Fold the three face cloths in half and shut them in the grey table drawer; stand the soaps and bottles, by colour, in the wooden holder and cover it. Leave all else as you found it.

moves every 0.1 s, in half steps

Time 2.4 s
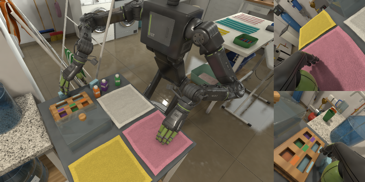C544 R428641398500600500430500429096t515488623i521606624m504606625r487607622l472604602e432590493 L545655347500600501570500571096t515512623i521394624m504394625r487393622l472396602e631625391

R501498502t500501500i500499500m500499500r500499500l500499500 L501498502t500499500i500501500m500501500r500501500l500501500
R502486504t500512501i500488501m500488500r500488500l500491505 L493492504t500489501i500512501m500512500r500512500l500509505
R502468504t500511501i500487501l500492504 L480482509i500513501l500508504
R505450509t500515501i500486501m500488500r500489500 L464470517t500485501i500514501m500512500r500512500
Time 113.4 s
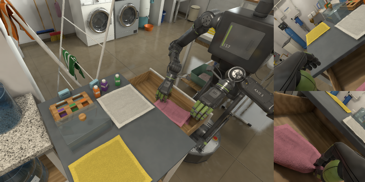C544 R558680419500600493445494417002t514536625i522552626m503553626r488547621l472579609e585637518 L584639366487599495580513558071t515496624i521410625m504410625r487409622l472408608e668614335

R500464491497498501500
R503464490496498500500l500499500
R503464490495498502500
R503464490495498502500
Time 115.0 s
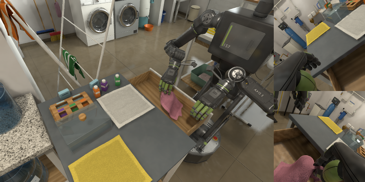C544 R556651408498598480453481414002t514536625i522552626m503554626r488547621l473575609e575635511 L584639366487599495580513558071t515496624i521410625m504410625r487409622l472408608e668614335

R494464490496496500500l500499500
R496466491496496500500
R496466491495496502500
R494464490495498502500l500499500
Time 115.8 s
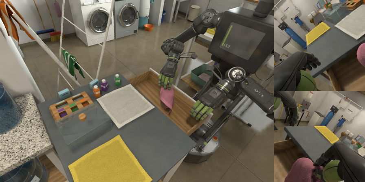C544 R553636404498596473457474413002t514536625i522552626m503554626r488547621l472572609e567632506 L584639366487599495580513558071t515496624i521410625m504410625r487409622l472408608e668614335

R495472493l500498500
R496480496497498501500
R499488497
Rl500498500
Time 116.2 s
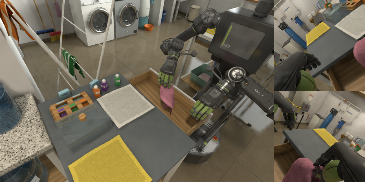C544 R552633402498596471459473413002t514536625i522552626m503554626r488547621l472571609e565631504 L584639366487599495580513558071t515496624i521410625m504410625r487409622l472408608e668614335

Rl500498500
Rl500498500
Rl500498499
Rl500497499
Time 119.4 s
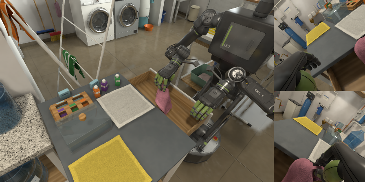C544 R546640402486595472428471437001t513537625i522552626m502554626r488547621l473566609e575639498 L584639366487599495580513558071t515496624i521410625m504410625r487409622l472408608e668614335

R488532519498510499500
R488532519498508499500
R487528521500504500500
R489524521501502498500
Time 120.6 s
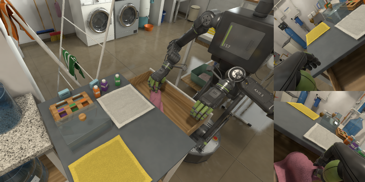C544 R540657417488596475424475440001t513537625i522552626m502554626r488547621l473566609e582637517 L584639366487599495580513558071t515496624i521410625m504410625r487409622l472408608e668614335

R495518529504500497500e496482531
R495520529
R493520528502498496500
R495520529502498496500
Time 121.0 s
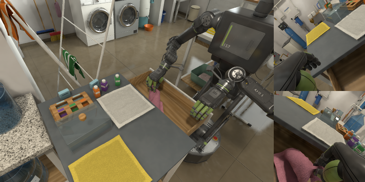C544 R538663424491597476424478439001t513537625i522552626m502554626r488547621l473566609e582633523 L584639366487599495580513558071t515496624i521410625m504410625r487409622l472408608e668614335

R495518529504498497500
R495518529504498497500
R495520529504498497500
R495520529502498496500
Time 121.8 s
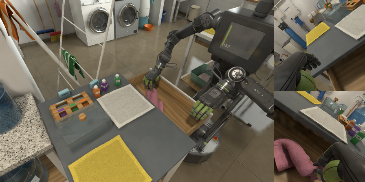C544 R535672437496598480425484436001t513537625i522552626m502554626r488547621l473566609e581625534 L584639366487599495580513558071t515496624i521410625m504410625r487409622l472408608e668614335

R495518529504500497500
R495518529504498497500
R493518528504498497500
R494518530504500497500
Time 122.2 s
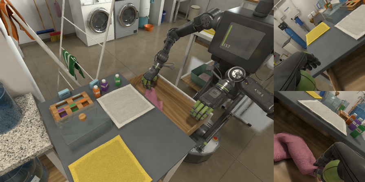C544 R533677443498599483425487435001t513537625i522552626m503554626r488547621l473566609e581621537 L584639366487599495580513558071t515496624i521410625m504410625r487409622l472408608e668614335

R495518529504500497500
R495518529504500496500
R495518529504498496500
R495516529505498498500
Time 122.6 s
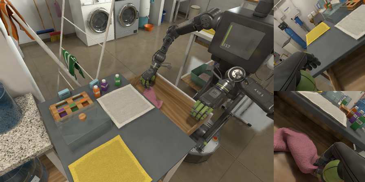C544 R532680449501599486425491434001t513537625i522552626m503554626r488547621l473566609e580617540 L584639366487599495580513558071t515496624i521410625m504410625r487409622l472408608e668614335

R496512521
R499510515503500499500
R500504509
hold
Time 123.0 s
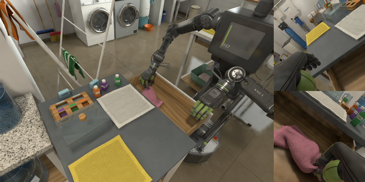C544 R531683453502599487425493434001t513537625i522552626m503554626r488547621l473566609e579615541 L584639366487599495580513558071t515496624i521410625m504410625r487409622l472408608e668614335

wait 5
R504496497
hold
hold
hold
Rt506534483i497480491m502492495r499504501l500500501
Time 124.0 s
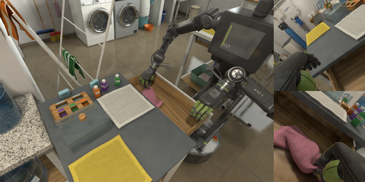C544 R531683452502599488425493434001t513537625i522552626m503554626r488547621l473566609e579615541 L584639366487599495580513558071t515496624i521410625m504410625r487409622l472408608e668614335

Rt503510495i499501499m501508499r498515503l499510502
Rt502479501i500526501m501526501r499534502l500517502
Rt502467500i500534499m501529499r499533501l498520500
Rt502463500i498530498m501523499r500523499l500514498
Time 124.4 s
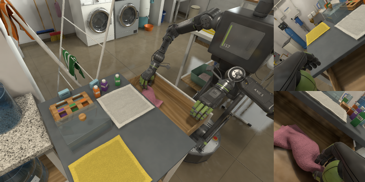C544 R531683452502599488425493434034t515524625i522572627m504575627r486575624l471582611e579615541 L584639366487599495580513558071t515496624i521410625m504410625r487409622l472408608e668614335

R502498501t500481499i499517498m500513499r502510498l501507498
Rt500495499i499505499r502506498
Rl501503499
hold
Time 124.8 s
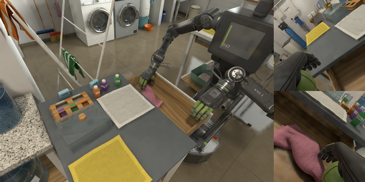C544 R531683452502599488425493434067t515506624i521588625m504587626r488587622l473586610e579615541 L584639366487599495580513558071t515496624i521410625m504410625r487409622l472408608e668614335

hold
hold
hold
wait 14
R504486502
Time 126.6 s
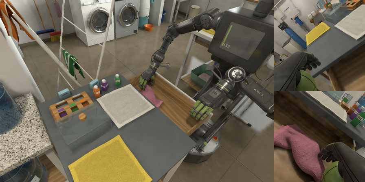C544 R531683453502599488425493434067t515506624i521587625m504588626r488588621l473588610e579615541 L584639366487599495580513558071t515496624i521410625m504410625r487409622l472408608e668614335

R504472502501500498500
R504456502
R501444503
R501440503502500501500
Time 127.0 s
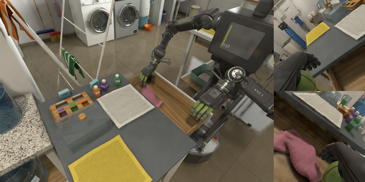C544 R531673453502599488425494434067t515506624i521587625m504588626r488588621l473588610e577610544 L584639366487599495580513558071t515496624i521410625m504410625r487409622l472408608e668614335

R500440500
R498440499501500503500
R498440499500500504500
R498440499500500504500
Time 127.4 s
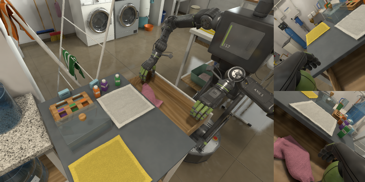C544 R530660453500599489425492434067t515506624i521587625m504588626r488588621l473588610e573602546 L584639366487599495580513558071t515496624i521410625m504410625r487409622l472408608e668614335

R496442498
R493444501500500504500
R490448502499500506500
R484452505499500506500
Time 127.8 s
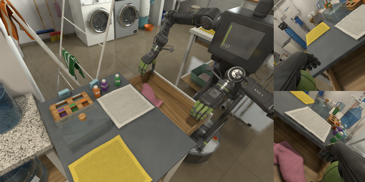C544 R528649453497599488425490434067t515506624i521587625m504588626r488588621l473588610e570593548 L584639366487599495580513558071t515496624i521410625m504410625r487409622l472408608e668614335

R475454510498500508500
R468456515496500507500
R463460520496500507500
R467468517498500508500
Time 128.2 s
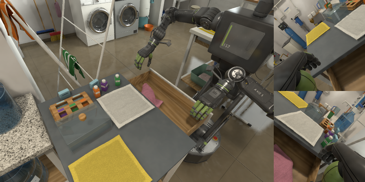C544 R520640457491599486426484434067t515506624i521587625m504588626r488588621l473588610e571589550 L584639366487599495580513558071t515496624i521410625m504410625r487409622l472408608e668614335

R476478513
R488488505499502502500
hold
R502496501
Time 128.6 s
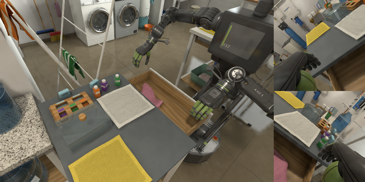C544 R517639458490598486426483435067t515506624i521587625m504588626r488588621l473588610e572589550 L584639366487599495580513558071t515496624i521410625m504410625r487409622l472408608e668614335

hold
hold
L499498511497506501500t500502500i500498500m500497500r500498500l500498499
R503498499 L494498521496514500500
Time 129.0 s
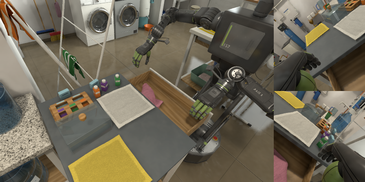C544 R517638458490598486426483435067t515506624i521587625m504588626r488588621l473588610e572589550 L583639368487599494582514555073t515497624i521409625m504409625r487408622l472407608e667614335

L490498533495524497500m500498500
L487500540495530497500l501500500
L485500544495532497500
L486502547493532496500
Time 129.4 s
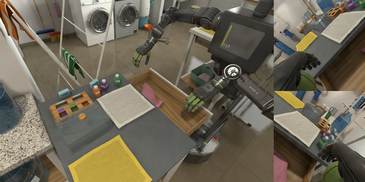C544 R517639458490598486426483435067t515506624i521587625m504588626r488588621l473588610e572589550 L580639376488599493591514538075t515498624i521408625m504408625r487407622l473406607e663614336

L485502544493532496500
L482502545493532496500
L481500542493532496500e471488504
L480502539493532496500e471486504
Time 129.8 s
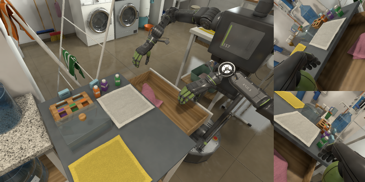C544 R517638458490598486426483435067t515506624i521587625m504588626r488588621l473588610e572589550 L575640386488599489599513511075t515498624i521408625m504408625r487407622l473406607e657613337

L478502536492532498500e471488504
L477502538494532499500
L476502535494532499500
L472502533493532501500
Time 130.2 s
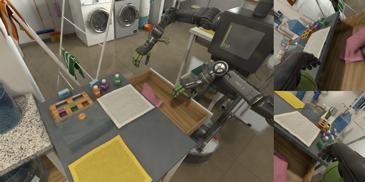C544 R517638458490598486426483435067t515506624i521587625m504588626r488588621l473588610e572589550 L570641394487598487598511486075t515498624i521408625m504408625r487407622l473406607e651610339

L472504533492532503500
L471504535491532504500
L471504537491532504500
L469504536491532504500
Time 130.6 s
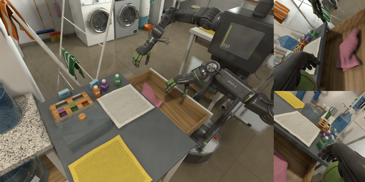C544 R517639458490598486426483435067t515506624i521587625m504588626r488588621l473588610e572589550 L562642402481597484591512461075t515498624i521408625m504408625r487407622l473406607e645608341

L469506536491532504500
L470506534492532503500
L470508534492532503500
L470508534491532504500e467480517
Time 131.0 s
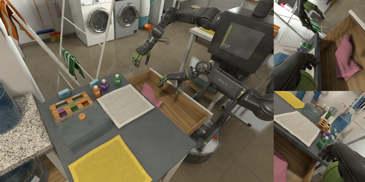C544 R517639458490598486426483435067t515506624i521587625m504588626r488588621l473588610e572589550 L555645410475595483579510440075t515498624i521408625m504408625r487407622l473406607e638605345

L472510533491530504500e470480516
L471508530493530505500
L475512528493532505500
L478514527491532504500
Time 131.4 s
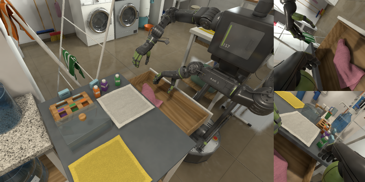C544 R517639458490598486426483435067t515506624i521587625m504588626r488588621l473588610e572589550 L549647416468593484564509424075t515498624i521408625m504408625r487407622l473406607e631602349

L479516523492532503500
L480518521492532503500
L483520516494526504500
L483526512494518504500
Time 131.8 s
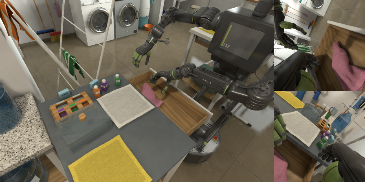C544 R517639458490598486426483435067t515506624i521587625m504588626r488588621l473588610e572589550 L543652421462591486544505410075t515498624i521408625m504408625r487407622l473406607e626599353

L479546503496510503500
L473564496
L467582486500500500500
L467588481e496550549
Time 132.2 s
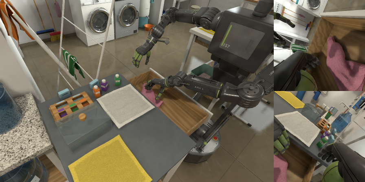C544 R517639458490598486426483435067t515506624i521587625m504588626r488588621l473588610e572589550 L536668419461591486542504409075t515498624i521408625m504408625r487407622l473406607e623604360

L473576482e498548548
L485554486
L493526492
hold
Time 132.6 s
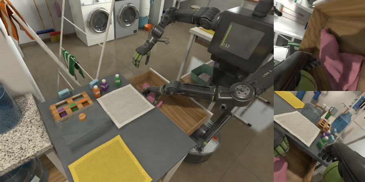C544 R517638458490598486426483435067t515506624i521587625m504588626r488588621l473588610e572589550 L532678417461591486542504409075t515498624i521408625m504408625r487407622l473406607e623611367

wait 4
L502496501
hold
L502496501
hold
hold
L503498499
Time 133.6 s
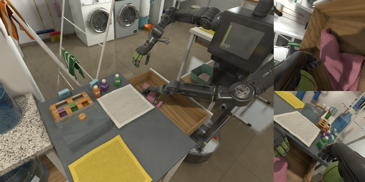C544 R517639458490598486426483435067t515506624i521587625m504588626r488588621l473588610e572589550 L532678417461591486542504409075t515498624i521408625m504408625r487407622l473406607e623611367

L501502498
L499506497
L498508499
L500508500
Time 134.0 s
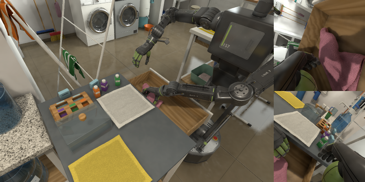C544 R517639458490598486426483435067t515506624i521587625m504588626r488588621l473588610e572589550 L531679417461591486542504409075t515498624i521408625m504408625r487407622l473406607e623612369

L499508497
L499508497
L499508497500502500500
L501508498
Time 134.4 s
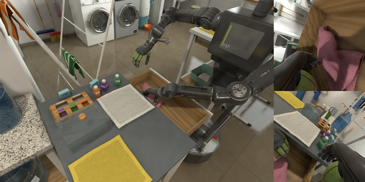C544 R517638458490598486426483435067t515506624i521587625m504588626r488588621l473588610e572589550 L531681416461591486541504409075t515498624i521408625m504408625r487407622l473406607e623613371

L501508498
L499508497
L499508497
L498508499
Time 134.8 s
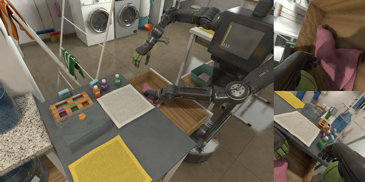C544 R517638458490598486426483435067t515506624i521587625m504588626r488588621l473588610e572589550 L530684416461591486541504409075t515498624i521408625m504408625r487407622l473406607e623614373

L498508499501500498500
L498508499
L499508497
L501506498
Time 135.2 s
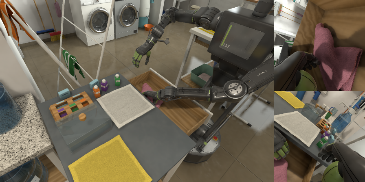C544 R517639458490598486426483435067t515506624i521587625m504588626r488588621l473588610e572589550 L529686416462592487541504409075t515498624i521408625m504408625r487407622l473406607e622615376

L501502498
hold
hold
L504490502
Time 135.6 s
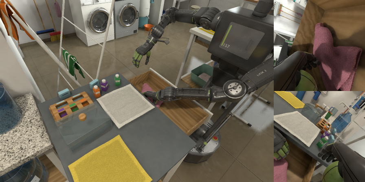C544 R517639458490598486426483435067t515506624i521587625m504588626r488588621l473588610e572589550 L529687416462592487541504409075t515498624i521408625m504408625r487407622l473406607e622616377

L505484503500500496500
L506480505501500494500
L506482510504500493500
L505490512
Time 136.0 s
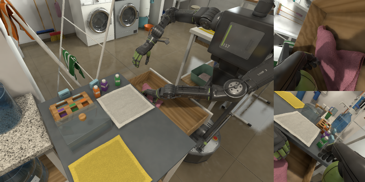C544 R517638458490598486426483435067t515506624i521587625m504588626r488588621l473588610e572589550 L530684417466593488541503409075t515498624i521408625m504408625r487407622l473406607e621614376

L504498515502500496500
L504508511
L504514504
L502514501
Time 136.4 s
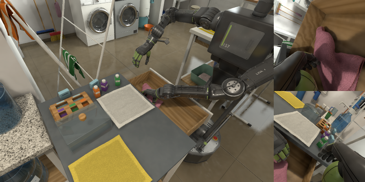C544 R517639458490598486426483435067t515506624i521587625m504588626r488588621l473588610e572589550 L530686419467594488541503409075t515498624i521408625m504408625r487407622l473406607e620614379

L501510498
hold
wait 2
Li501500500
hold
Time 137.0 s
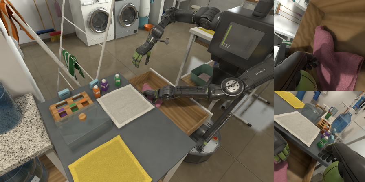C544 R517638458490598486426483435067t515506624i521587625m504588626r488588621l473588610e572589550 L530687419467594488541503409076t515498624i521408625m504408625r487407622l473406607e620615380

L502500501
L502502501
L503502499
L503502499i500499500
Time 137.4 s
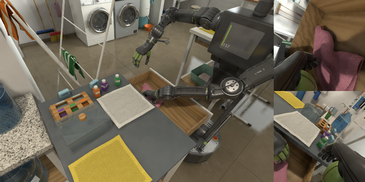C544 R517638458490598486426483435067t515506624i521587625m504588626r488588621l473588610e572589550 L529688419467594489541504409076t515498624i521408625m504408625r487407622l473406607e620615381

L503502499
hold
L503502499
hold
Lt500501500i500499501
L503504499
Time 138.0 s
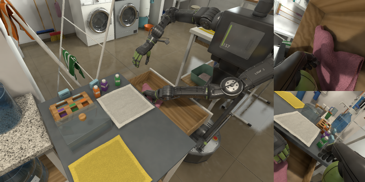C544 R517638458490598486426483435067t515506624i521587625m504588626r488588621l473588610e572589550 L529688419467594489541504409076t515499624i521408625m504408625r487407622l473406607e620615381

hold
L504502497
hold
Li501499499
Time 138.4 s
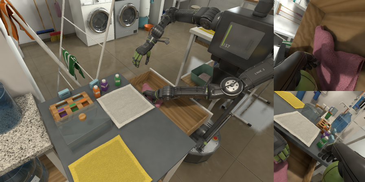C544 R517638458490598486426483435067t515506624i521587625m504588626r488588621l473588610e572589550 L529688419467594489541504409076t515499624i520408626m504408625r487407622l473406607e620615382

Li501499499
hold
hold
Lt500495500i501505500m500505500r500504500l500508502
L504504497i501506500l500510502
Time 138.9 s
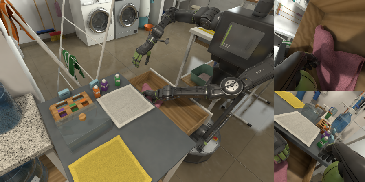C544 R517638458490598486426483435067t515506624i521587625m504588626r488588621l473588610e572589550 L529688419467594489541504409073t515497624i521408625m504410625r487409622l473410609e620615382

Lm500505500r500504500
L504504497t500495500i500507500m500505500r500505500l500505500
Lt500495500i500507501m500505500l500504500
Lt500495500i500507501m500505500r500505500l500504500
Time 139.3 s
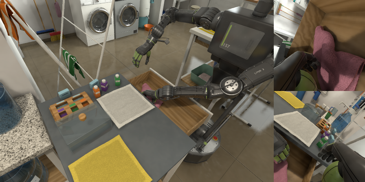C544 R517638458490598486426483435067t515506624i521587625m504588626r488588621l473588610e572589550 L529688419467594489541504409063t515492624i520412625m504416625r487414622l473419609e620615382

L504506496t500495500i501507501m500505500r500505500l499504500
Lt500495500i501505500m500505500r500505500l500504500
Lt501495500m500505500r500505500l500504500
Lt501495500i501505500m500505500r500505500l500504500
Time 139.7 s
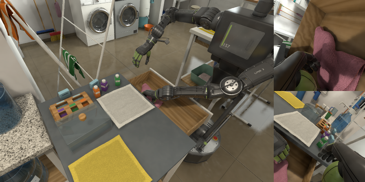C544 R517638458490598486426483435067t515506624i521587625m504588626r488588621l473588610e572589550 L529688420466594489541504409055t515487624i520413625m504422625r487420622l473424609e620615382

Lt501496500i501506500m500505500r500505500l500504500
Lt500496500m500505500r500505500l500504500
Lt500496500i500501500m500505500r500505500l500504500
Lt500496500m500505500r500506500l500505500
